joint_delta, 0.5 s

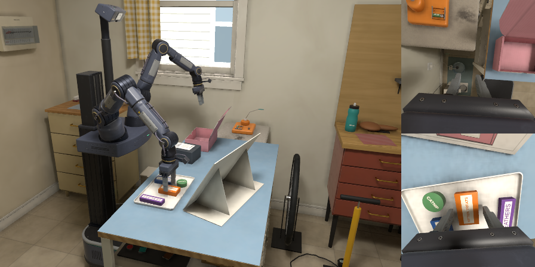R joints 24 46 -1 81 -24 47 -6, 507 -415 44, 0 0 -100, -7 -100 0, 69. L joints -14 22 -64 98 19 50 -56, 400 479 211, 21 0 -98, 0 -100 0, 34. Torso joints 564. Base. Camera 1003 -1628 776, -26 90 -34, 96 28 1

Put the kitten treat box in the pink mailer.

R506528494501496468504472 L499499500502499498501500 B500500500
